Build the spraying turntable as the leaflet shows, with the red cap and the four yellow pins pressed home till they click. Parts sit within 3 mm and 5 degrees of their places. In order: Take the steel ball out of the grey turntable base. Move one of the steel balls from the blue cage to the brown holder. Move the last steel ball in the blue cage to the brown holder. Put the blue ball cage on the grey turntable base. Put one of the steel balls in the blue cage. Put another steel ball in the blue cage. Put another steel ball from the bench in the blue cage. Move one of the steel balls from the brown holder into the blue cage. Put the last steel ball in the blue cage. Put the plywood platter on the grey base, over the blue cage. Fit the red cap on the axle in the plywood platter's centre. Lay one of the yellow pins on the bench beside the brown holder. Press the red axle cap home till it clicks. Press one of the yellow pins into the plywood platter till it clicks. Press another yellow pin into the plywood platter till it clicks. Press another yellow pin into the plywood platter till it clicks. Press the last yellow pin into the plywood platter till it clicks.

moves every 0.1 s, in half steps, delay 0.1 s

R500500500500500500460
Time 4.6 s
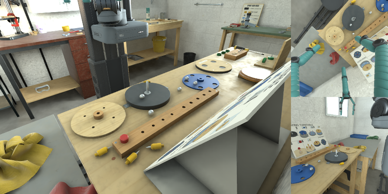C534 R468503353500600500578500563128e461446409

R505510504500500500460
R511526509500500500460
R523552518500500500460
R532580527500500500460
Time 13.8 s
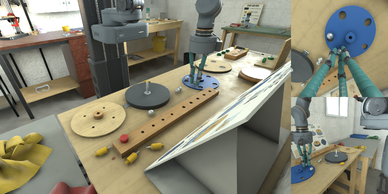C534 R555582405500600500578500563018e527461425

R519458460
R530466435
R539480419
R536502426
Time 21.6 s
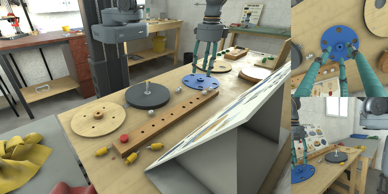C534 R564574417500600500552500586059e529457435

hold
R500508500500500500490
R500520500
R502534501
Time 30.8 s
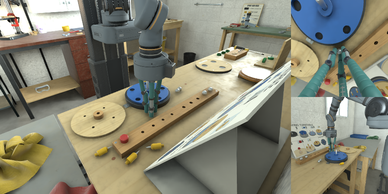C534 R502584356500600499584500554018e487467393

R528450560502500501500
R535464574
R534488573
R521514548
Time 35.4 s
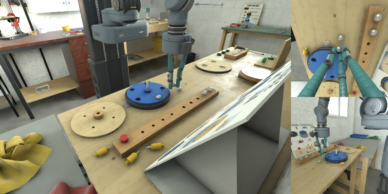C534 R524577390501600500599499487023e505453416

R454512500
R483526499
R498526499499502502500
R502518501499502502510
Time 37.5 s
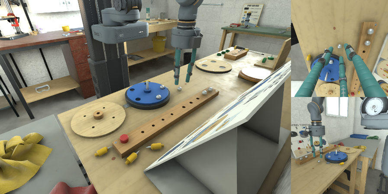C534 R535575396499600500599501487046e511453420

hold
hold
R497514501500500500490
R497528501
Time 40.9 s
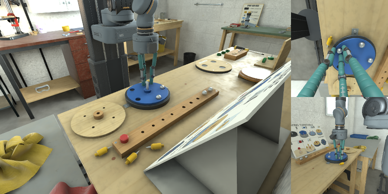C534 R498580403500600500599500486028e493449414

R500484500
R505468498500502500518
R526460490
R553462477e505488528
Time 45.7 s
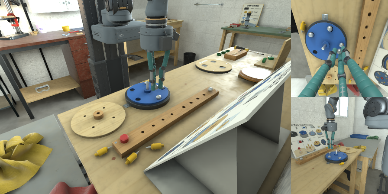C534 R504570373501600499599499487018e490451409

R421532492
R454534495
R486532498500500500500
R498526499500502500500
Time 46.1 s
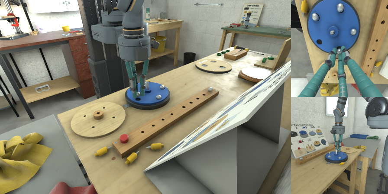C534 R490577372500600500599499487018e480453403

R500518500500502500510
R500508500500500500509
hold
hold
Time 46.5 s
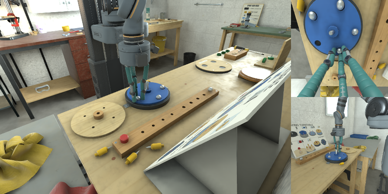C534 R490580372500600500599500487027e480456400

hold
hold
hold
R500482500
R504462500500500500518
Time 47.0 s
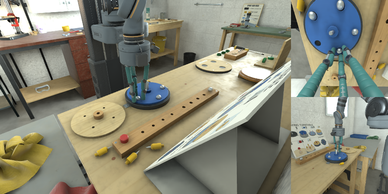C534 R490580372500600500599500487028e480456400

R524442504
R551432509
R582442516
R607462520
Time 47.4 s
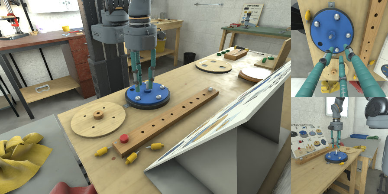C534 R497567373501600499599499487045e482450408

R619480521
R621492522
R620502524
R621508522
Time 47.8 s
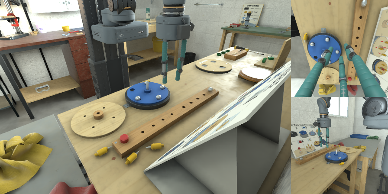C534 R523563378500600500599500487046e496450414

R621512522
R619516521
R613520521
R603522519
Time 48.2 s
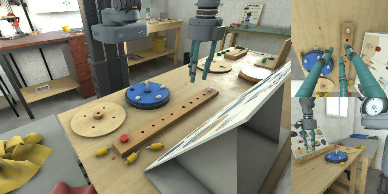C534 R549566383500600500599500487046e514457417

R577520514
R547516507
R521508502
hold
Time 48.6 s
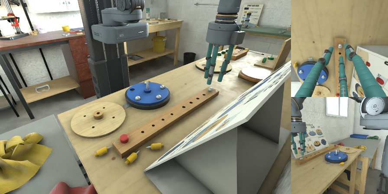C534 R564570386500600500599500487046e526465418

R501500498
hold
R498502499498500499490
R500512500
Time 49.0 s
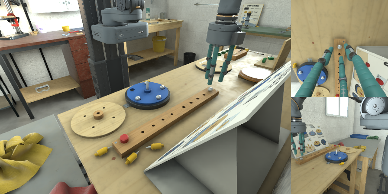C534 R564570386501600500599499487046e526465418

R502526501
R503538499
R501544498
R500534500
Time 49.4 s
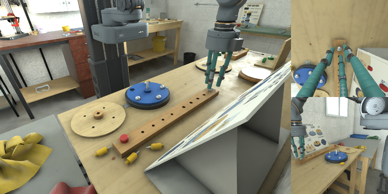C534 R564576386501600499599499487036e527468418

R500522500500502500475
R500510500500500500500
hold
R498500499500498500500
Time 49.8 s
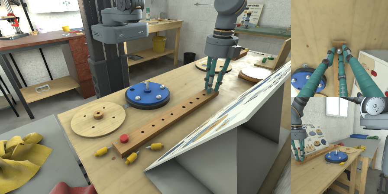C534 R564581386500600500599500486026e529471416

hold
hold
hold
hold
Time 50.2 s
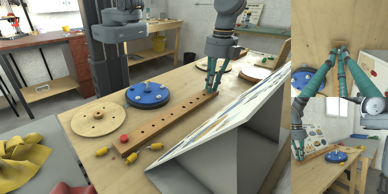C534 R564581386500600500599500487018e529471416

hold
R500484500
R493468501
R466456503
R437452505
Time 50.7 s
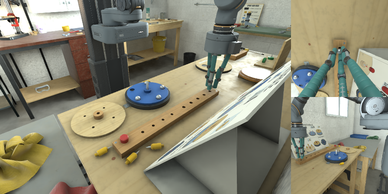C534 R563576386501600499599499487018e528469417

R408454506
R390462507
R384470506
R381476507
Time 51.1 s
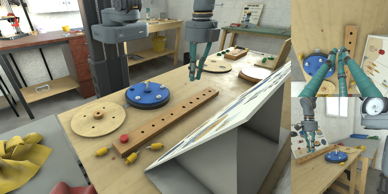C534 R542567387501600499599498487018e514455419

R380482509
R380486509e417468501
R379492507
R378500506
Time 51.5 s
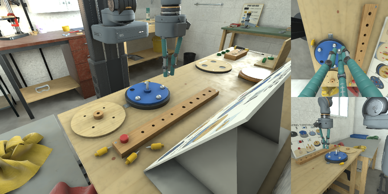C534 R516563389501600499599499487018e496446421

R380512509
R387524510
R404542506
R424558504
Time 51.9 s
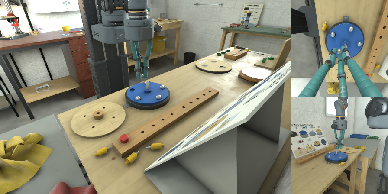C534 R491567390501600499599499487018e480442419

R458556501
R487546501
R499530502
R501518503500502500510
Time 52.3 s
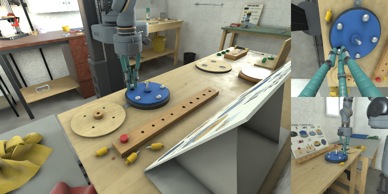C534 R483579391500600500599500487018e476448409

R500508500500502500509
R499502497500500500500
R500500500500498500500
hold
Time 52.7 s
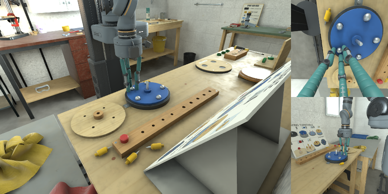C534 R483580390500600500599500487028e477450407

hold
hold
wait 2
R500484500
R497470497500500500533
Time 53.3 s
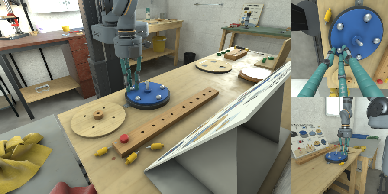C534 R483580391500600500599500487028e477450407

R485460478
R469460456
R452470429
R440484411
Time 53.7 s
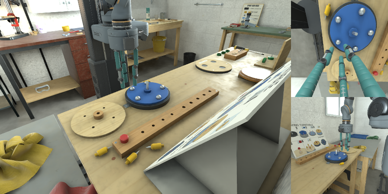C534 R478571384500600500599500487046e472446411

R436496402
R434502402
R436508407
R443512416
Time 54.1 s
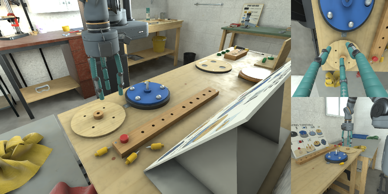C534 R464570363500600501599500487061e461451402

R459514439
R475514461
R490508483
R498502495
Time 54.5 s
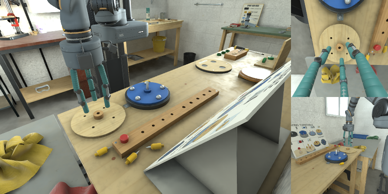C534 R456573352500600501599500487061e455459394

hold
hold
R502514501500500500490
R504528502
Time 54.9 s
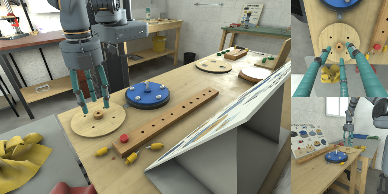C534 R456574351500600500599500487061e455459394

R502538501
R500540500
R500534500498502499500
R500522500498502499473
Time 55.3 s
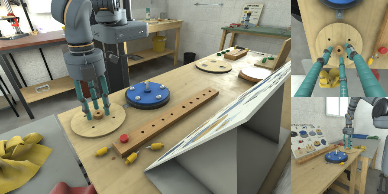C534 R456582352500600500599500487051e455463391

R500510500
R500502500500498500500
hold
R500500500
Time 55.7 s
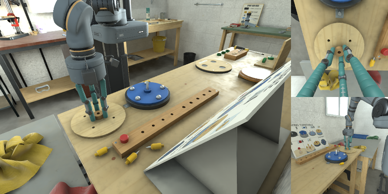C534 R457584351501600500599499487032e455465389

hold
hold
R500484500
R503466503
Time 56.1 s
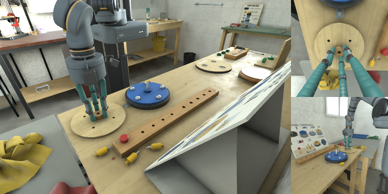C534 R457584352501600500599499487032e455465389

R518444514
R536428529
R556430546
R574442560
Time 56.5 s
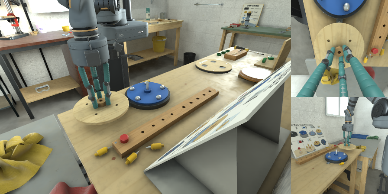C534 R462571356501600499599499487031e458457396

R582454566
R586462568
R587472570502500501500
R587482570
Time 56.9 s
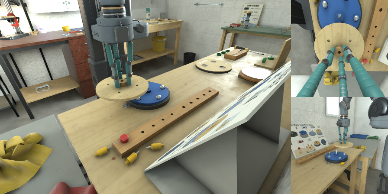C534 R480561370500600499599499487031e468446410

R586494568
R578504562
R553512543
R527518523
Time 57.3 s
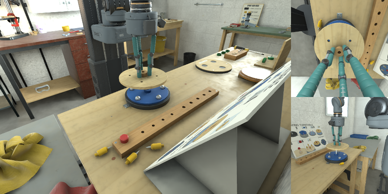C534 R497561384500600499599500487031e480442419

R509514508
hold
hold
hold
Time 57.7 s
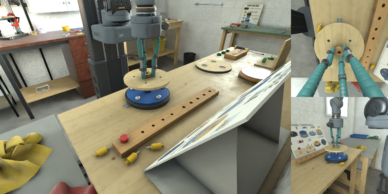C534 R499563386500600500599500487031e483443419

R500504500500502500500
R501508498500504500500
R500510500
R500510500
